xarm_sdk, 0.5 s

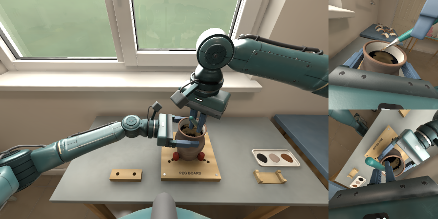R 385 -90 230, 0 1 -100, 58 82 1, 12. L 433 -99 150, -1 -99 -12, -100 1 0, 93. Base. Head 0 40. Camera 114 0 518, 77 0 -64, 0 -100 0
right.set_servo_cartesian([385.5, -90.4, 229.7, 179.6, -0.2, 144.9])
right.set_gripper_position(90)
left.set_servo_cartesian([432.9, -98.6, 149.9, 179.8, -83.2, -90.4])
left.set_gripper_position(717)
base.move(0.0, 0.0, 0.0)
head.move(0.0, 40.0)

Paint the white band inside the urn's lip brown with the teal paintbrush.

right.set_servo_cartesian([407.7, -52.1, 229.2, 180.2, -0.1, 89.0])
right.set_gripper_position(2)
left.set_servo_cartesian([433.5, -97.9, 149.8, 178.7, -83.2, -89.1])
left.set_gripper_position(640)
base.move(-0.1, 0.1, 0.0)
head.move(-0.2, 39.9)
